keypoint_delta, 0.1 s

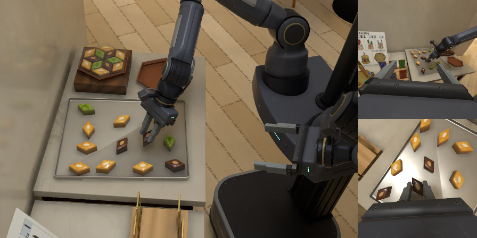R -34 1040 894, -35 89 -29, -63 0 77, 29. L 251 800 666, -90 29 32, 33 -2 94, 110. Base. Camera 1104, 4 73 68, 100 -6 0

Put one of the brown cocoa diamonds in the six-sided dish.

R508484543494501506502501501 L500500500500500501500500501 B500500500
